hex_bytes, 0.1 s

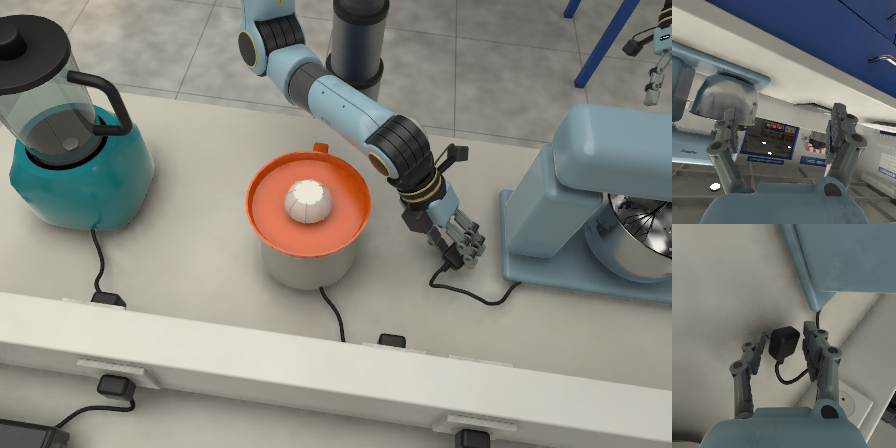R 233 705 367, 54 80 -26, 64 -59 -50, 50. L 651 640 638, 3 55 -84, 96 23 19, 104. Camera 739, 4 86 51, 100 -5 0

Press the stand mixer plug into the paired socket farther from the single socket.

80080080087B8107DB853800800800800800800000
